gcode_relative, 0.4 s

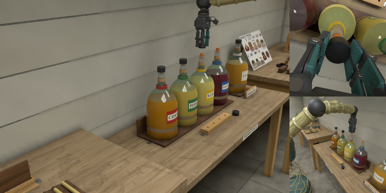R 870 -276 438, 0 1 -100, -9 100 1, 37. Base. Camera -132 1107 770, 69 -63 -36, -68 -73 -3

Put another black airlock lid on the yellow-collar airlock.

G91 G1 X1.2 Y-1.2 Z-0.1 A0.0 B0.0 C0.0 S28.9
